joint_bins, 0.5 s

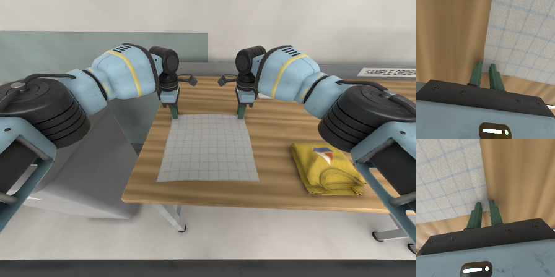R joints 121 9 -88 42 87 -90 -57, 683 -133 13, -2 -1 -100, 100 1 -2, 18. L joints 124 10 -96 43 96 -87 -56, 681 134 13, -2 -1 -100, -100 -1 2, 18. Torso joints 306. Base. Head 0 50. Camera 221 0 402, 64 0 -76, 0 -100 0

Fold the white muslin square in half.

128 132 129 136 128 127 133 14 128 133 128 138 127 129 133 16 128 128 128 128 128 128
